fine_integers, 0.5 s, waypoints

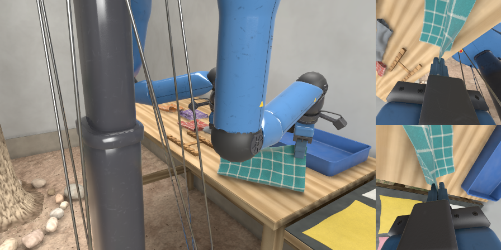R 416 -126 131, 22 16 -96, 79 55 27, 6. L 277 76 131, 23 16 -96, -79 -55 -28, 2. Base. Camera -290 -582 478, 52 79 -32, 84 -54 1
41629,-12634,13098,13892,26540,3653,633,27668,7571,13097,-25581,13350,-1901,199,0,0,0

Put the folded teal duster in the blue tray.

46372,-9723,6510,14742,26308,3089,424,33512,11186,6469,-25520,14317,-1677,382,2,9,1
